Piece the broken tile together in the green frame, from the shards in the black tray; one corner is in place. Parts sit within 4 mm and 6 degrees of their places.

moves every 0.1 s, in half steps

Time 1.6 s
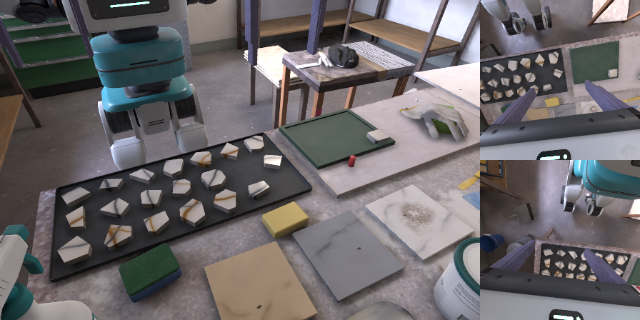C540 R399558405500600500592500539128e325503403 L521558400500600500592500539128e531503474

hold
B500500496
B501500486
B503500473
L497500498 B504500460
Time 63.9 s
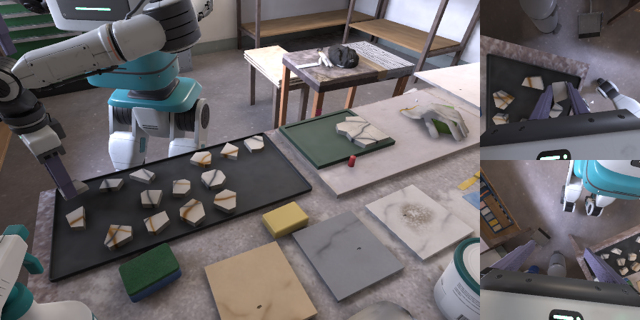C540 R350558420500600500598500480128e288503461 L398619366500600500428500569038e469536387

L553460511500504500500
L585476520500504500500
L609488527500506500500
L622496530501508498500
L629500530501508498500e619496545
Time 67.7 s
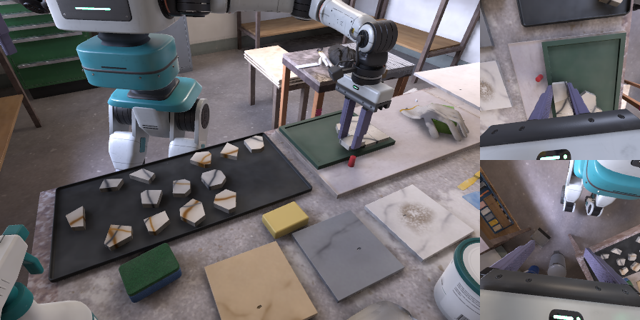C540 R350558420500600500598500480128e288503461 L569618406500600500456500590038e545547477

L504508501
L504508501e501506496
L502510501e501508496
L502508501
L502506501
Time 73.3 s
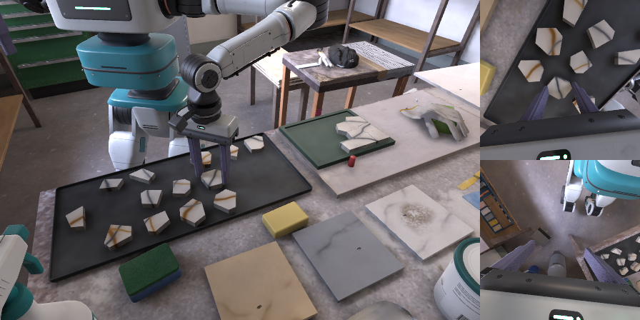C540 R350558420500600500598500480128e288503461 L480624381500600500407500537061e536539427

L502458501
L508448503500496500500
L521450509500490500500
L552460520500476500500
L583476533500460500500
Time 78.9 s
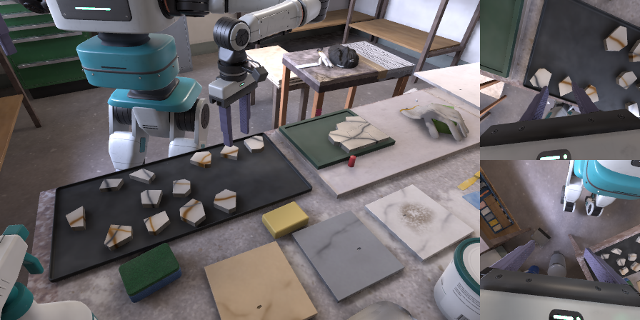C540 R349558420500600500598500480128e288503461 L493616409501600500439501421061e546545462

L462516496
L482510498
L494504498499500502500
L498502499
hold
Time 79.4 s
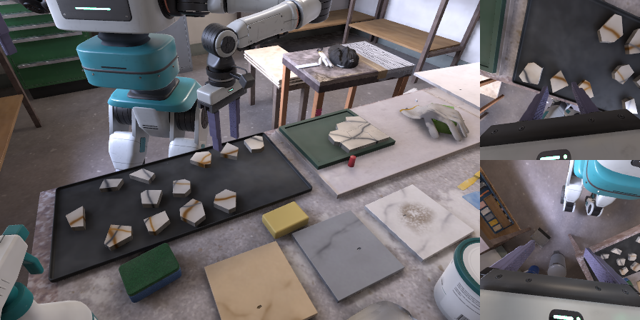C540 R350558420500600500598500480128e288503461 L488619409500600500438500422061e546543456

hold
hold
L500508500
L500518500
L500524500
L500522500
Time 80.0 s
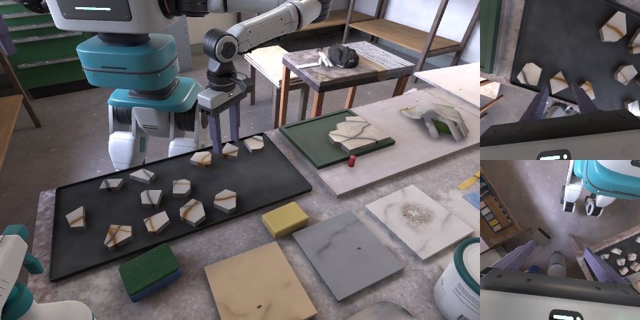C540 R350558420500600500598500480128e288503461 L488622409500600500438500422061e545543455

L500516500
L501510498
hold
hold
L499500502500500500483
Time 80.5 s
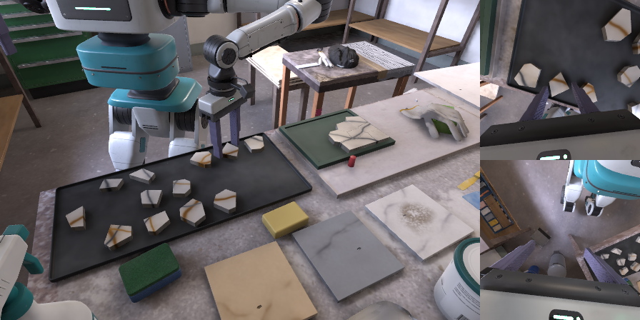C540 R350558420500600500598500480128e288503461 L488624409500600500438500422061e545542455

hold
L500500500
hold
hold
L500500500500500500495
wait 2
L500478500
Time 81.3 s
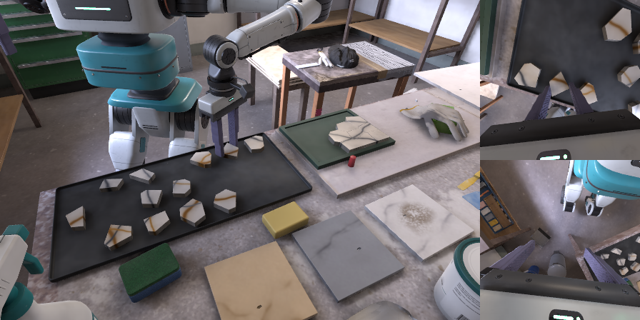C540 R350558420500600500598500480128e288503461 L488624409500600500438500421048e545542455

L502458501
L509450504500506500500
L521450509500516500500
L549460520500536500500e499528571
L577476532501556498500
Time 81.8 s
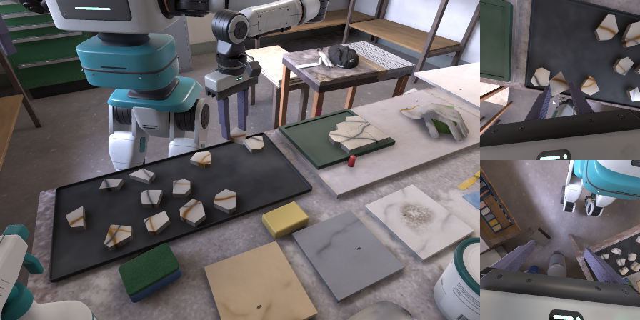C540 R349558420500600500598500480128e288503461 L496612412500600500424500435048e546546465

L596490540500568500500
L604498542501574498500e479504618
L606500543499578497500
L606500543499578497500e469484594
L607500544501578498500e470472578
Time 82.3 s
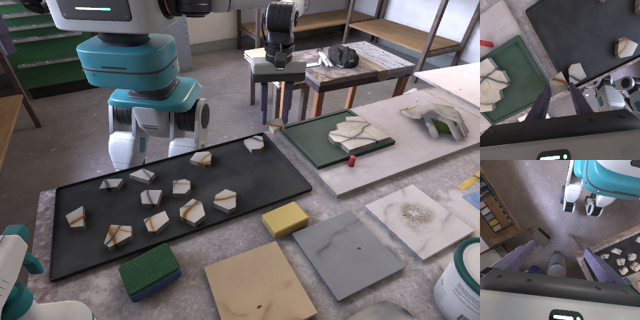C540 R350558420500600500598500480128e288503461 L524611424499600499400499500048e539548496

L609500546501580498500
L611500547499582497500
L613500546499584497500e479496536
L615500547501586498500e485498526
L617502548501588498500e492498512
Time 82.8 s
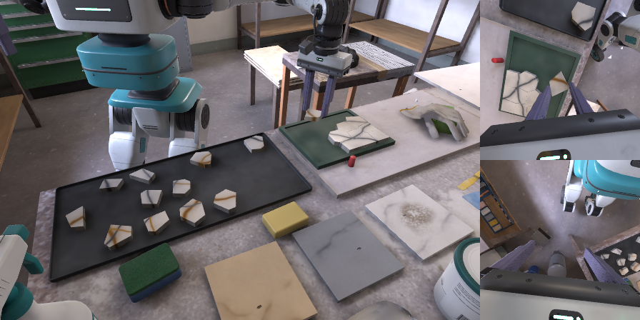C540 R350558420500600500598500480128e288504461 L555611436499600499429500570048e533544508

L617506548499586497500e497494505
L607510544499580497500e504496493
L593514540502570497500e508500488
L572512529502554497500
L550510519501538498500
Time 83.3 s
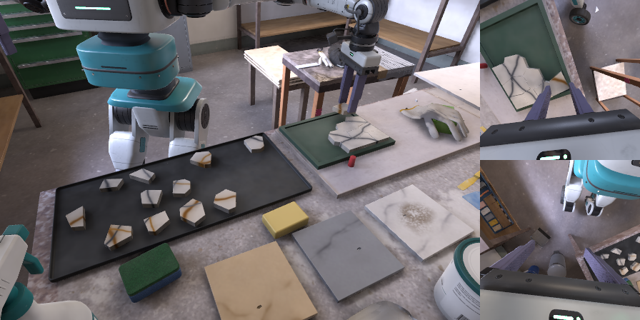C540 R350558420500600500598500480128e288503461 L580614447500600500483500599048e534543507

L528508509501522498500
L512504503501512498500
L504502501
hold
hold
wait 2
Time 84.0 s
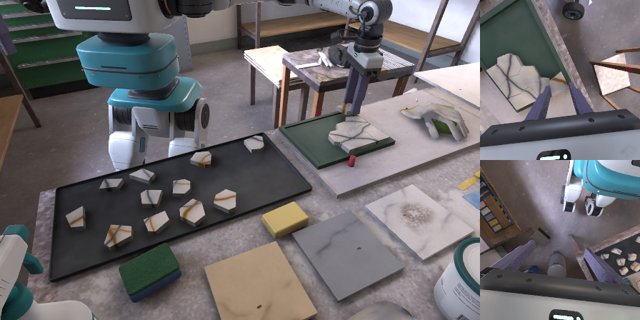C540 R350558420500600500598500480128e288503461 L583615448500600500491500600048e535543506

L498502499
L498506499
L499508497
L499508497
L500508500
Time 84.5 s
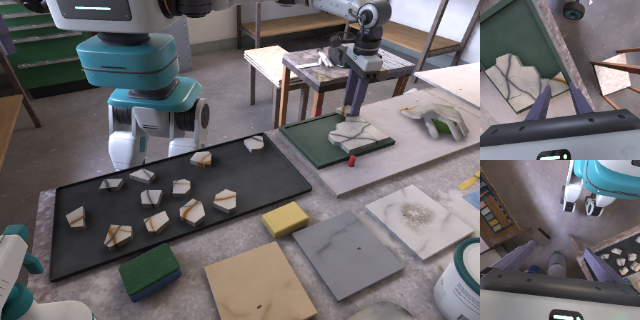C540 R350558420500600500598500480128e288503461 L582617447500600500491500600048e535543505

L498508499
L499508497
L499508497
L501506498
L500504500
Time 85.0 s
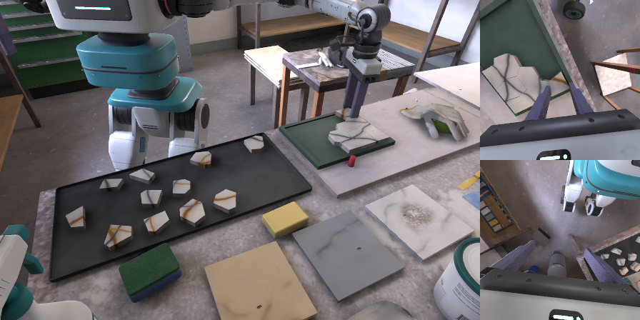C540 R350558420500600500598500480128e288503461 L582619447500600500491500600048e535544505

L500502500500500500510
L500500500500500500505
hold
hold
hold
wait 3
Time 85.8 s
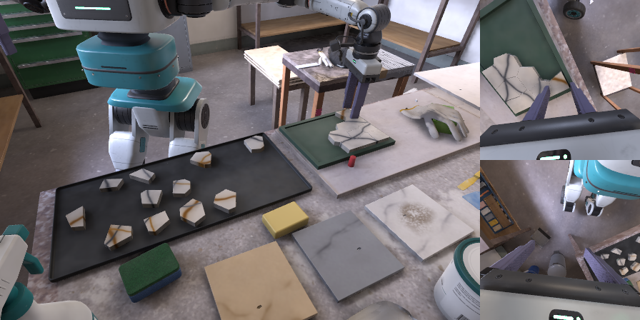C540 R350558420500600500598500480128e288503461 L582619447500600500491500600053e535544505

L500486500
L500474500
L493468496e497498505
L483470486500502500507
L460476466500506500500
